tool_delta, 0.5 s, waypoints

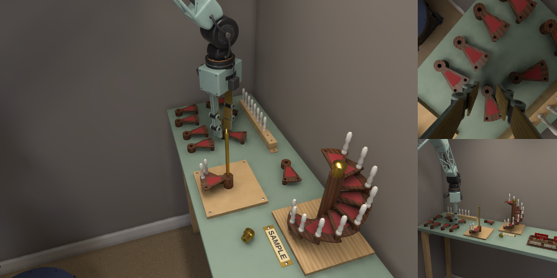R 10 607 813, 0 100 0, 65 0 76, 44. Base. Camera 652, -4 63 78, 100 7 0

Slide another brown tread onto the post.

R500500515500500500500 B500500500
